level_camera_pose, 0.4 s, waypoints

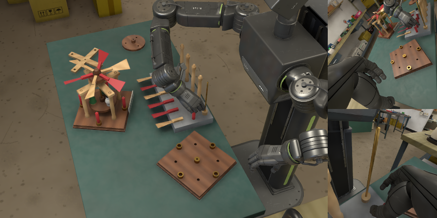R 115 1139 1006, 29 90 32, 70 3 -72, 22, tips 12 16 104, 13 63 105, 5 37 62, -8 34 56, -18 33 50. L 278 970 621, 0 100 0, 90 0 -43, 36, tips 12 -15 104, 18 -63 105, 3 -64 105, -10 -64 102, -23 -66 92. Base. Camera 1233, -1 75 66, 100 1 0
R529785501529590532570503428022t500500500i500500500m500500500r500500500l500500500 L569742405500600500590500457036t500500500i500500500m500500500r500500500l500500500 B500500500

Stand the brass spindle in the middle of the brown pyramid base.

R534791501527588539583500444022t500499500i500501500m500500499l501501500 Lr500499500
